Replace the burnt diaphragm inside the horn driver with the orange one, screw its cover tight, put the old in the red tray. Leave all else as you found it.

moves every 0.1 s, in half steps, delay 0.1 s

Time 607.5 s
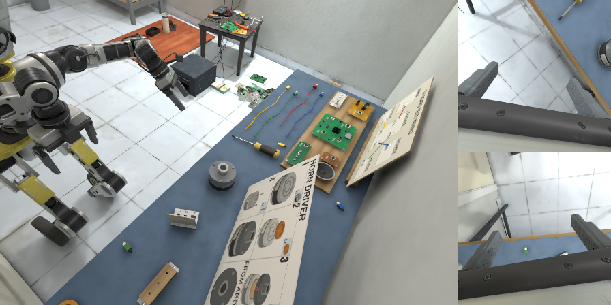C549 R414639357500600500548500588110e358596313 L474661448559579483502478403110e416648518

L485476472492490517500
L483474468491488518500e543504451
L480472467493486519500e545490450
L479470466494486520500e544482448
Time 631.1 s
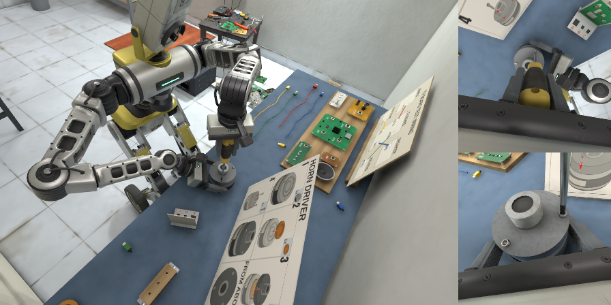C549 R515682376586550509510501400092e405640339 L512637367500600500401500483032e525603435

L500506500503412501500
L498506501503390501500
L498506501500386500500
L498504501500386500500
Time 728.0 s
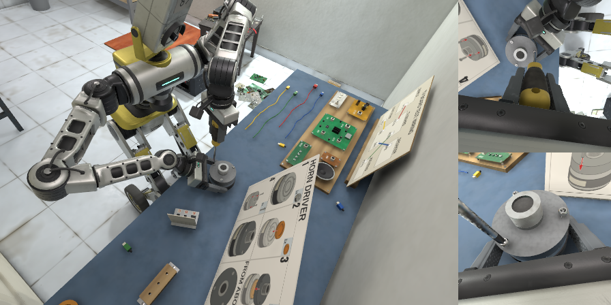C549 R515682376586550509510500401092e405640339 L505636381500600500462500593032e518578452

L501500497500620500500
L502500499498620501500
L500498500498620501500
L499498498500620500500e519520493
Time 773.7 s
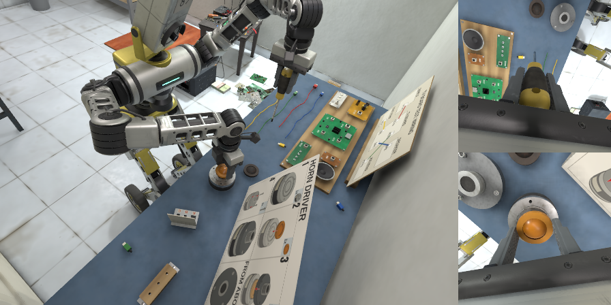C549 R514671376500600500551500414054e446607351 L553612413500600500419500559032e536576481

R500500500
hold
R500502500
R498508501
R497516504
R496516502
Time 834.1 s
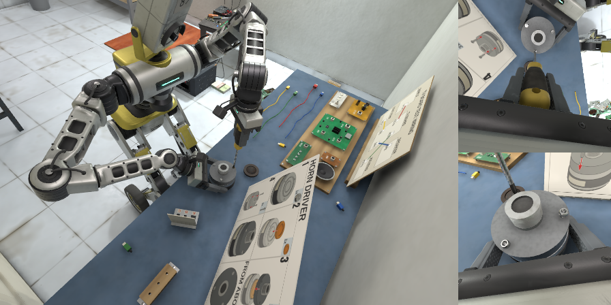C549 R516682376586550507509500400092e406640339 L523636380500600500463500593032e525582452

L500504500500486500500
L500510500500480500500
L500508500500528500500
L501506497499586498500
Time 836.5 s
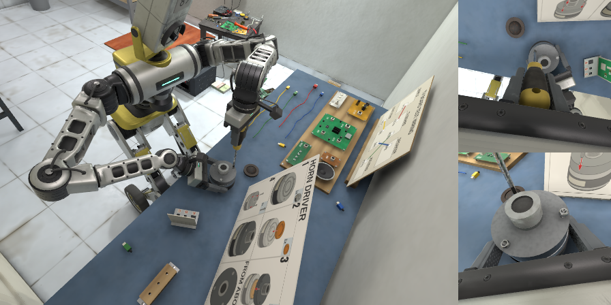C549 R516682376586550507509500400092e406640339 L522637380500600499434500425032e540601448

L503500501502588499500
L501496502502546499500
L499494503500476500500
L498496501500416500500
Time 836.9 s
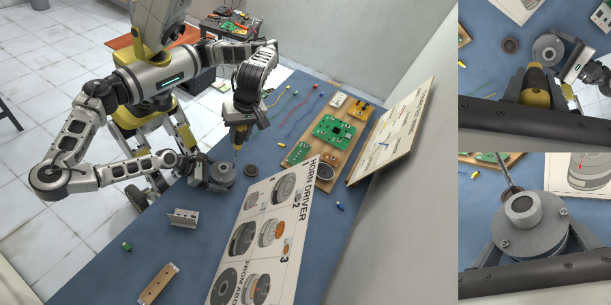C549 R516682376586550507509500400092e406640339 L522636380500600499403500476032e540603447

L497498499501386502500
L497500499501380502500e491480504
L499500498500380500500
L499500498500380500500
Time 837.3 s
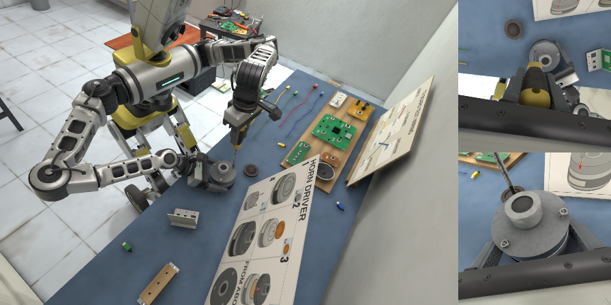C549 R516682376586550507509500400092e406640339 L521636380500600500453500412032e539599448

L499498498500380500500
L499498498500380500500
L501500497500380500500
L501500497500380500500e489480505
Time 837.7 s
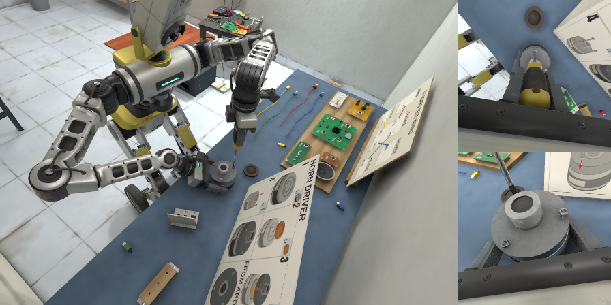C549 R516682376586550507509500400092e406640339 L521636380500600500539500408032e537596448

L501498497498380501500
L502498499498380501500
L502500499501380502500
L502500499501380502500e484480503
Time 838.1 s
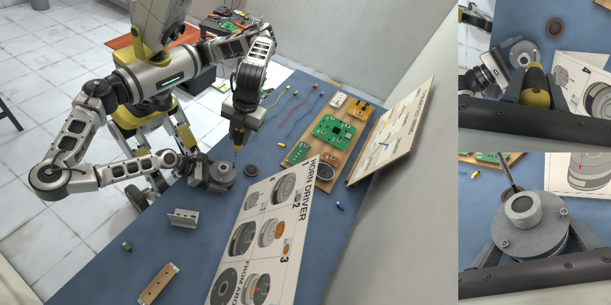C549 R516682376586550507509500400092e406640339 L522636379500600499596500473032e535592449

L502500499500380500500
L503500501500378500500
L503500501500378500500
L503500501500380500500
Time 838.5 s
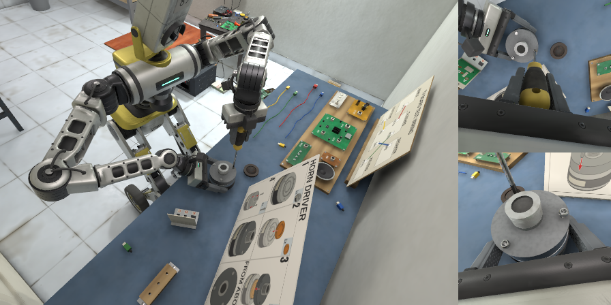C549 R516682376586550507509500400092e406640339 L522636379500600500587500549032e532589450

L503498501500380500500e478476504
L501500502500380500500
L501500502500380500500
L502500504501386502500
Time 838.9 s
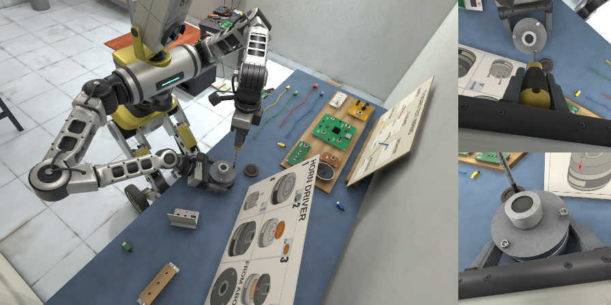C549 R516682376586550507509500400092e406640339 L522636379500600499505501600032e527583452

L502504504503414501500
L499508503502456499500
L500508500499526498500
L501504497499586498500
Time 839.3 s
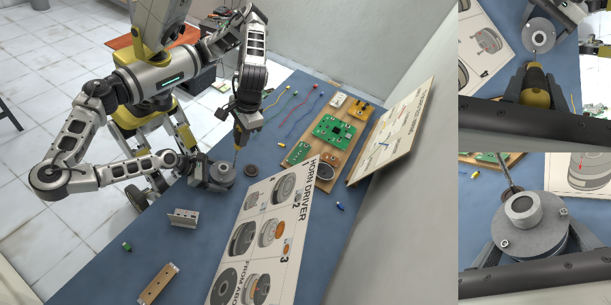C549 R516682376586550507509500400092e406640339 L522637380500600500458500591032e526582452

L503504496500616500500e520520495
L501504497500622500500
L499504498499622498500
L499504498500624500500
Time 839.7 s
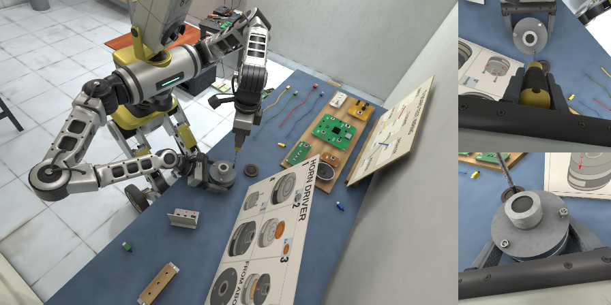C549 R516682376586550507509500400092e406640339 L522637379500600500538500593032e530586451

L501504497500624500500
L499504498498622501500
L500504500498622501500e517518499
L500504500498624501500
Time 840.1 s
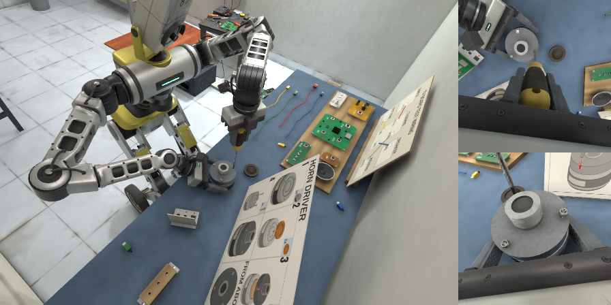C549 R516682376586550507509500400092e406640339 L522637379501600500596499528032e533591450

L498504501500624500500
L498504501500624500500
L498504501500622500500
L501504502499622503500e513516498
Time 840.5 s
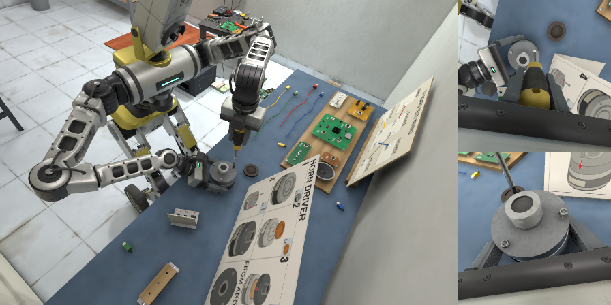C549 R516682376586550507509500400092e406640339 L521637379501600500582499442032e536595449

L501504502501624502500
L499504503500624500500
L499504503500624500500
L502504504501622502500
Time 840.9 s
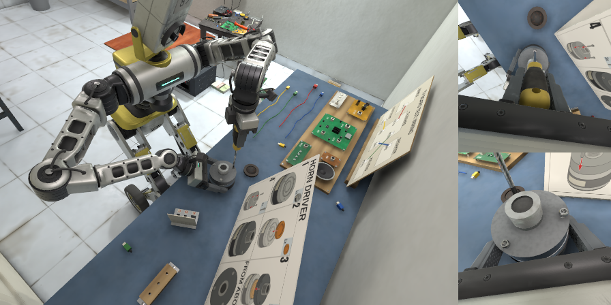C549 R516682376586550507509500400092e406640339 L521637380501600500506500400032e538598448

L504504503501622502500
L504504503501624502500e510516498
L503504501500624500500
L503504501502614499500
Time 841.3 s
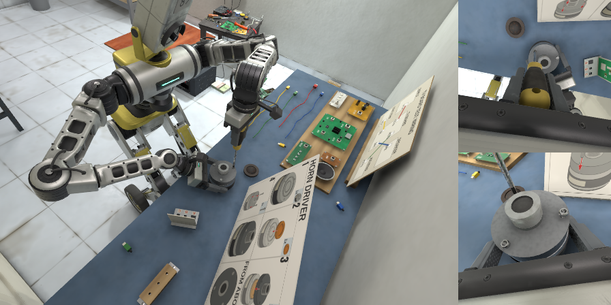C549 R516682376586550507509500400092e406640339 L522637380500600499434500425032e540601448

L503504501502574499500
hold
hold
hold
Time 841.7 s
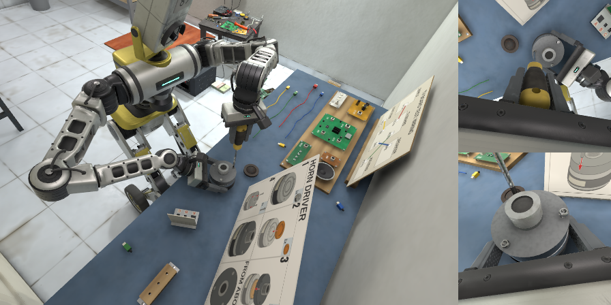C549 R516682376586550507509500400092e406640339 L522637380500600499405500470032e540603447

L501500502500518500500
L501496502500522500500
L500494500503472501500
L500496500503414501500
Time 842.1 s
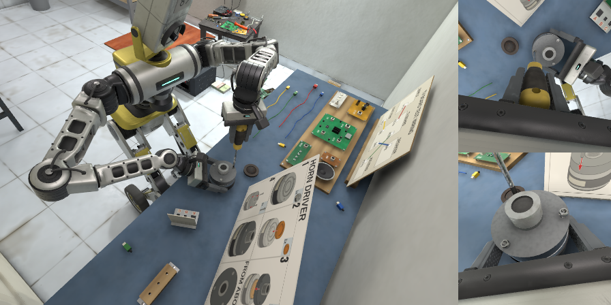C549 R516682376586550507509500400092e406640339 L522636380500600499403500476032e540603447

L498498501500386500500e494482505
L498498501500380500500
L499500498500380500500
L498500496500380500500
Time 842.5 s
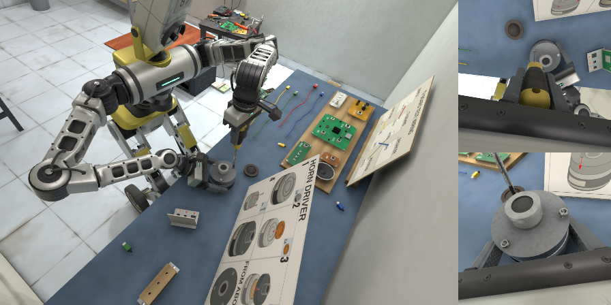C549 R516682376586550507509500400092e406640339 L521636380500600500452500412032e539600448

L499498498498380501500
L499498498500380500500e490478507
L501500497500380500500
L501500497500380500500
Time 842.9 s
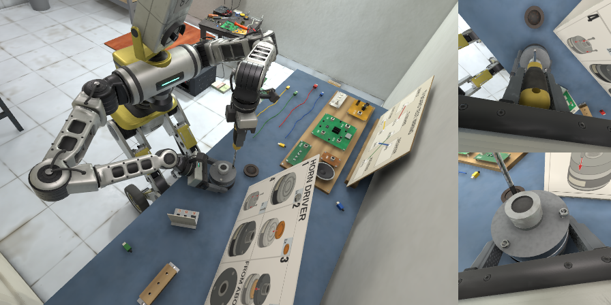C549 R516682376586550507509500400092e406640339 L521636380500600500528500404032e537597448

L502500499498380501500
L502498499500380500500
L502498499500380500500e485480505
L502500499500378500500
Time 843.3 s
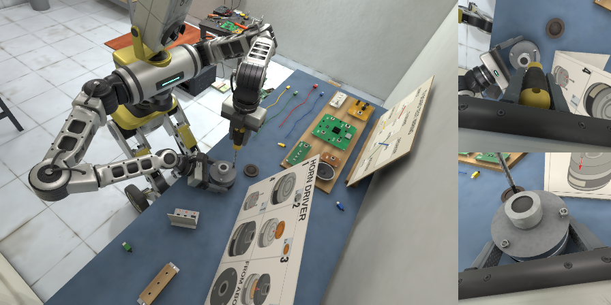C549 R516682376586550507509500400092e406640339 L522636379500600500596500473032e535592449

L503500501500378500500
L503500501501380502500
L503498501500380500500e483478506
L503498501500380500500
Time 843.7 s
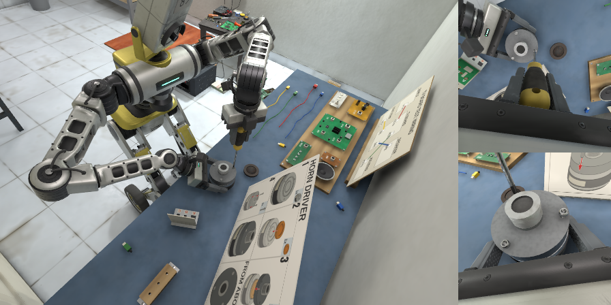C549 R516682376586550507509500400092e406640339 L522636379500600500581500558032e532588451

L501500502500380500500
L501500502500380500500
L501500502500380500500e476476505
L502500504500386500500
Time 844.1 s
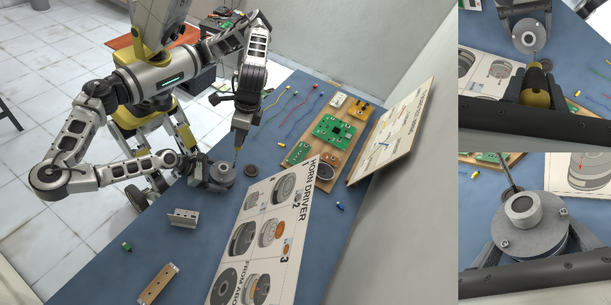C549 R516682376586550507509500400092e406640339 L522636379500600500505500600032e527584452

L501504502500414500500
L501508502500456500500
L500508500500524500500
L502506499500586500500
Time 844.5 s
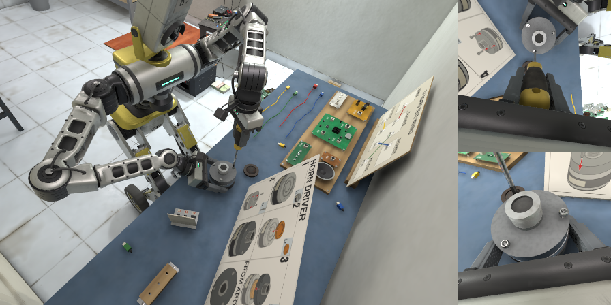C549 R516682376586550507509500400092e406640339 L522637380500600500456500590032e525582452

L501504497500616500500
L501504497499622498500
L499504498499622498500e518520496
L501504497500624500500
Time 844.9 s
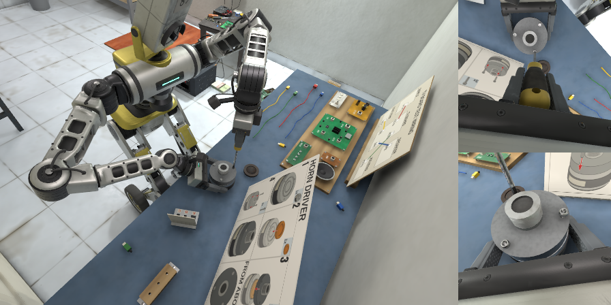C549 R516682376586550507509500400092e406640339 L522637379500600500527500596032e530586451

L499504498500624500500
L499504498498622501500
L500504500498622501500e517518499
L500504500498624501500
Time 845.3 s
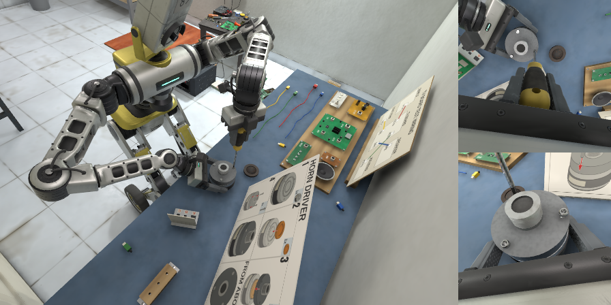C549 R516682376586550507509500400092e406640339 L522637379500600500596499528032e534591450

L498504501500624500500
L498504501500622500500
L498504501500622500500
L499504503498624501500e514516498
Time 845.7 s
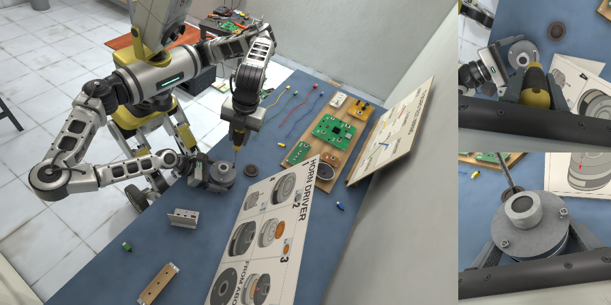C549 R516682376586550507509500400092e406640339 L521637379501600500582499443032e536595449

L499504503501624502500
L501504502501622502500
L501504502501622502500
L502504504501622502500
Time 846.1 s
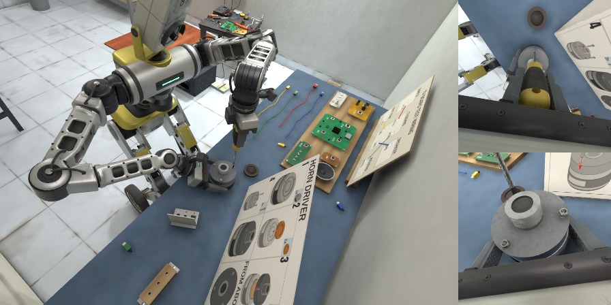C549 R516682376586550508509500400092e406640339 L521637380501600500517500401032e538598448

L502504504500624500500e510516498
L502504504500624500500
L503504501501622502500
L503504501503616501500
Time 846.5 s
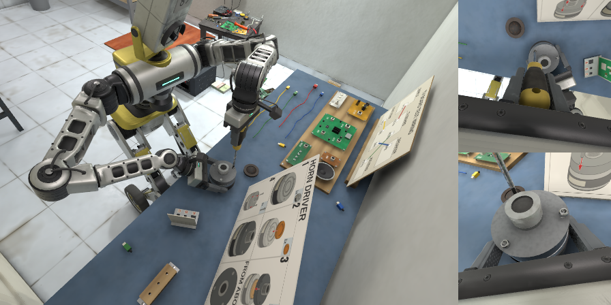C549 R516682376586550508509500400092e406640339 L521637380501600499426500433032e540602447

L503500501502588499500
L501496502500548500500
L501494502500478500500e494482505
L498496501502414499500e486468509
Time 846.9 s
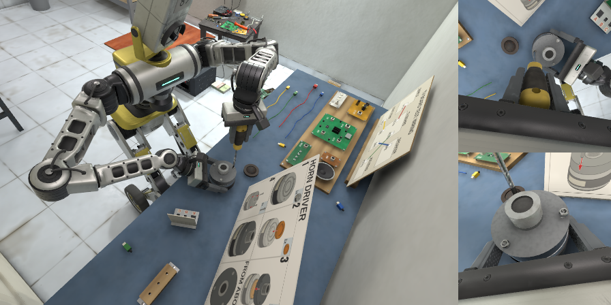C549 R516682376586550508509500400092e406640339 L522637380500600499403500476032e540602447

L497498499501386502500
L497500499501380502500e490478507
L500500500500380500500
L497498499500380500500
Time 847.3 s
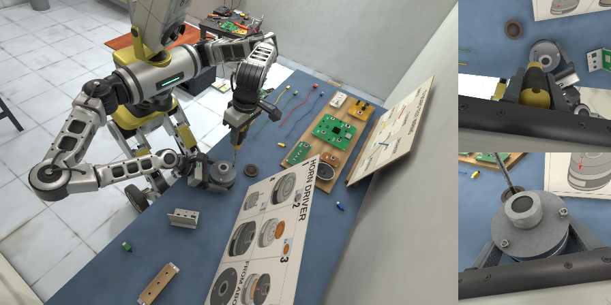C549 R516682376586550508509500400092e406640339 L522636380500600500443500418032e538598448

L499498498500380500500
L499500498500380500500
L501500497500380500500e487478506
L501498497498380501500
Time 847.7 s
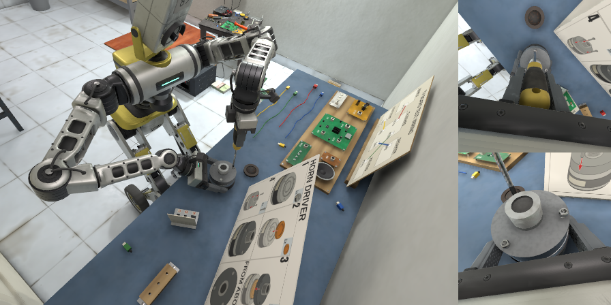C549 R516682376586550508509500400092e406640339 L521636380500600500539500408032e535593449

L501500497500380500500
L502500499500380500500
L502500499500380500500
L502500499500380500500e480478505
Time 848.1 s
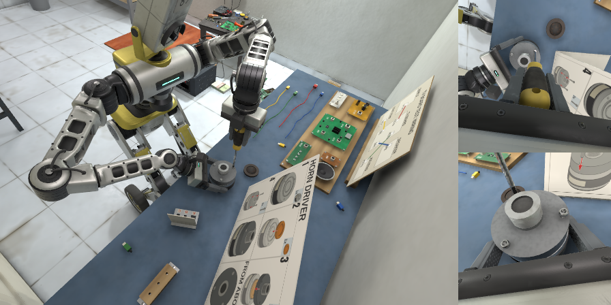C549 R516682376586550508509500400092e406640339 L522636379500600500596500473032e533590450

L504498498500378500500
L502498499500378500500
L503500501500380500500
L504500503500380500500
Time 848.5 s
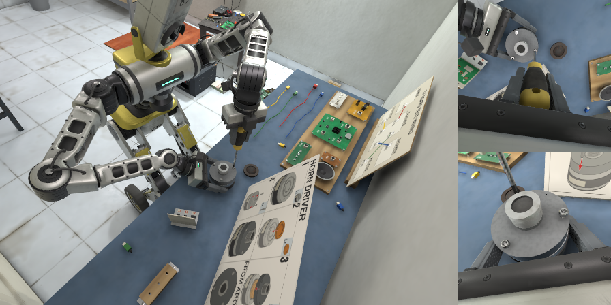C549 R516682376586550508509500400092e406640339 L522636379500600500581500559032e529585451

L502500504500380500500
L501500502500380500500
L501500502500380500500
L501498502500388500500
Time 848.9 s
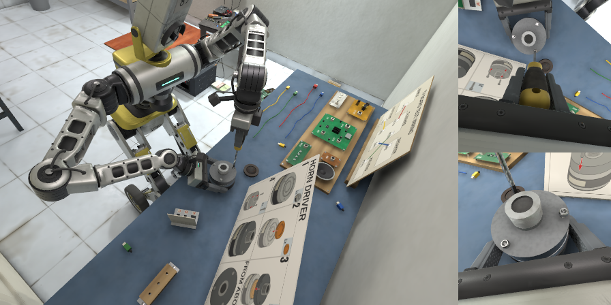C549 R516682376586550508509500400092e406640339 L522636379500600500516500599032e526583452

L501498502500430500500
L501500502500474500500
hold
hold
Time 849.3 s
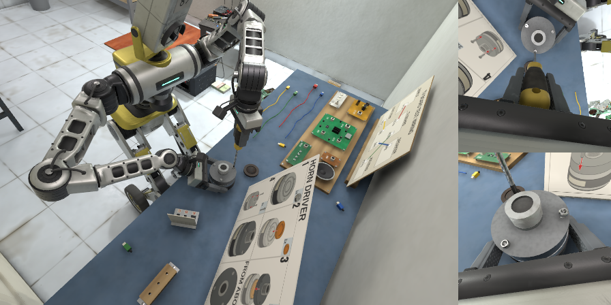C549 R516682376586550508509500400092e406640339 L522636380500600500463500593032e523580452

L500504500500484500500
L500508500500480500500e508506498
L502506499500528500500
L502506499500588500500
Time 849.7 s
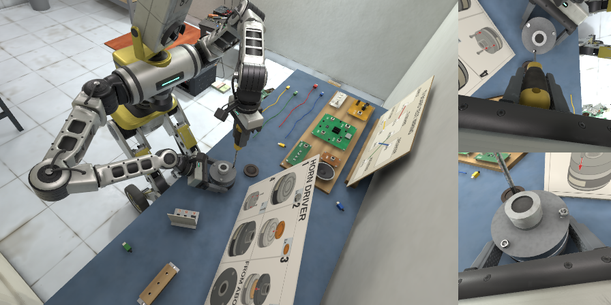C549 R516682376586550508509500400092e406640339 L522637380500600500457500591032e525582452

L501504497500616500500
L501504497500622500500
L499504498500622500500
L499504498498622501500
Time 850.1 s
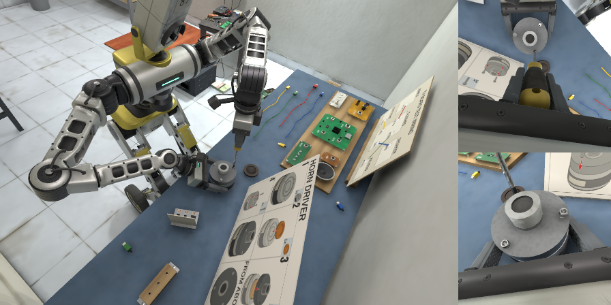C549 R516682376586550508509500400092e406640339 L522637379500600500538500592032e530586451

L499504498498622501500e513512500
L499504498498622501500
L497504499497624499500
L497504499498624501500
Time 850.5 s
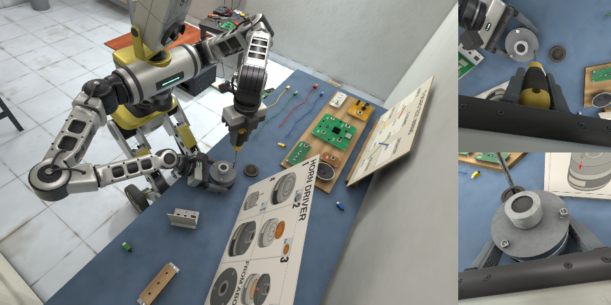C549 R516682376586550508509500400092e406640339 L522637379500600500596500528032e533590450

L498504501498622501500
L498504501498622501500e514516498
L498504501498622501500
L498504501500622500500
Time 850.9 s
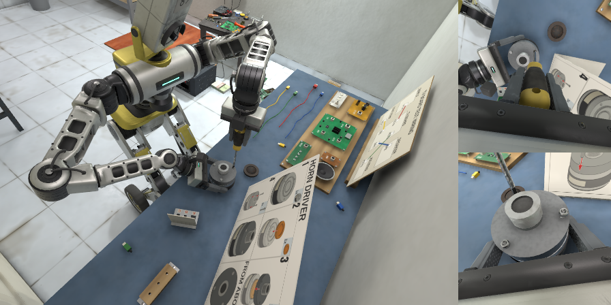C549 R516682376586550508509500400092e406640339 L521637379500600500582500443032e536593449

L499504503500624500500
L499504503499624503500
L501504502501622502500e511518499
L501504502500622500500
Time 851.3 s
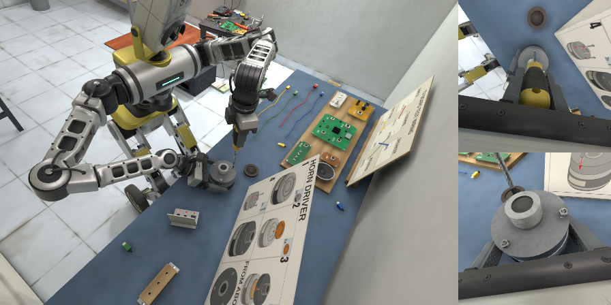C549 R516682376586550508509500400092e406640339 L521637380501600500517500401032e538597449

L501504502500622500500
L502504504501622502500
L504504503501622502500
L503504501500618500500
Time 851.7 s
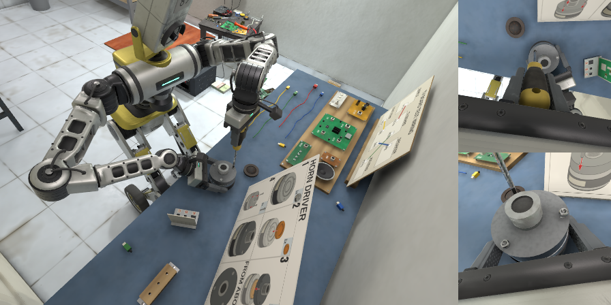C549 R516682376586550508509500400092e406640339 L522637380500600500434500425032e539600448

L501500502500590500500e503508496
L501496502502548499500
L500494500500476500500
L498496501500414500500
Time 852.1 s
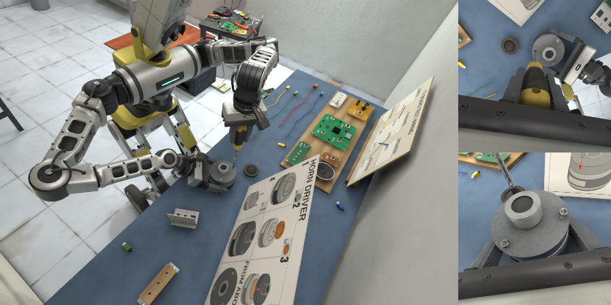C549 R516682376586550508509500400092e406640339 L522637380500600499402500479032e540602447

L498498501500386500500
L497500499501380502500e491480504
L496500497501380502500
L499498498500380500500
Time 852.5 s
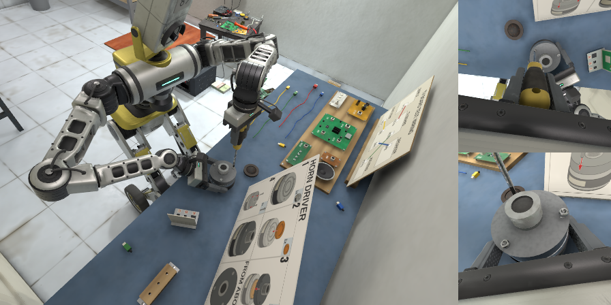C549 R516682376586550508509500400092e406640339 L521637380500600500453500412032e538598448

L499498498500380500500
L499500498501380502500
L501500497500380500500e489480505
L501500497500380500500
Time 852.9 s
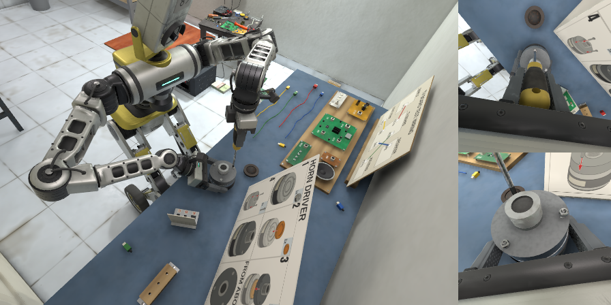C549 R516682376586550508509500400092e406640339 L521636380500600500528500404032e537596449

L502500499500380500500
L502500499500380500500
L502498499500380500500e483478506
L502498499500380500500
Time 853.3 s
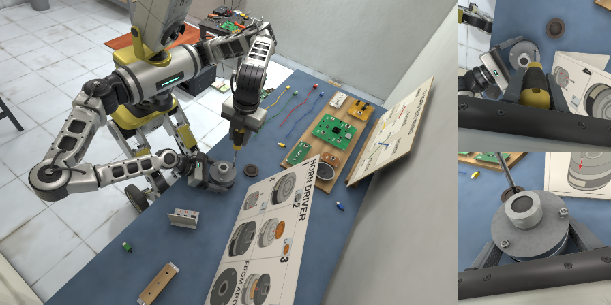C549 R516682376586550508509500400092e406640339 L522637379500600500596500473032e534591450

L502498499500380500500
L503500501500378500500
L503500501500378500500
L503500501500380500500
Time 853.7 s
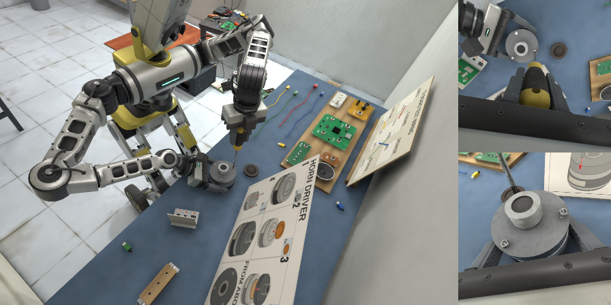C549 R516682376586550508509500400092e406640339 L522637379500600500581500559032e531587451

L503500501500380500500
L502500504500380500500
L502500504500380500500
R500500500500498500490 L501500502500386500500
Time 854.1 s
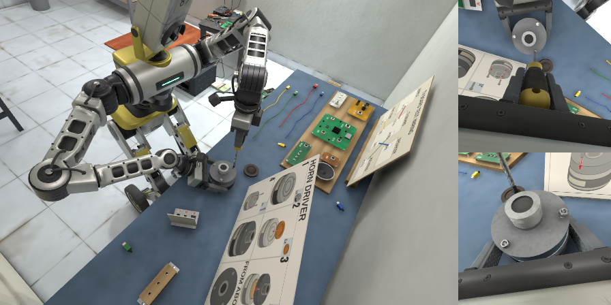C549 R516682376586550508509500400092e406640339 L522637379500600500516500599032e528584452

L501504502502414499500
L500508500502456499500
L502506499500524500500
L502504499499586498500
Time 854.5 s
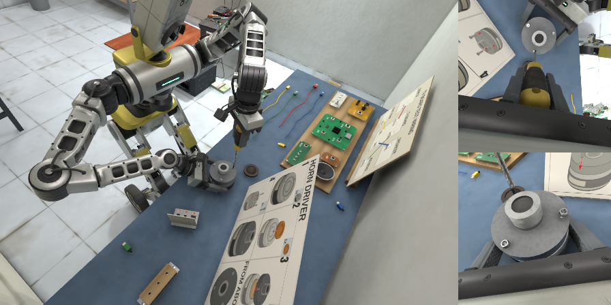C549 R516682376586550508509500400092e406640339 L522637380500600500458500591032e526582452

L501504497499616498500e521518497
L501504497500622500500
L501504497500624500500
L499504498500624500500
